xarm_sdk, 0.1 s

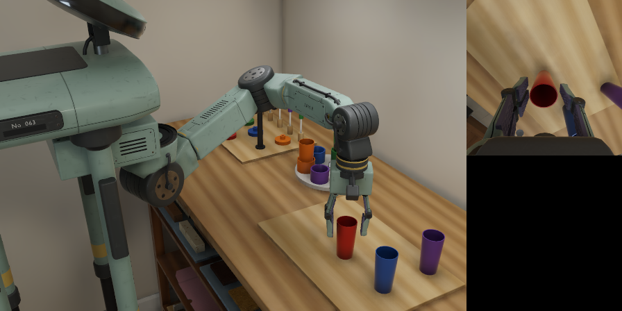R 570 -271 88, 0 0 -100, 82 -57 0, 58. Base. Camera -38 -1025 747, 37 81 -45, 90 -43 -3
arm.set_servo_cartesian([569.7, -271.4, 88.0, 180.0, 0.3, 55.2])
arm.set_gripper_position(411)
base.move(0.0, 0.0, 0.0)

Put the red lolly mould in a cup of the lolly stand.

arm.set_gripper_position(262)
base.move(-0.1, 0.0, 0.0)
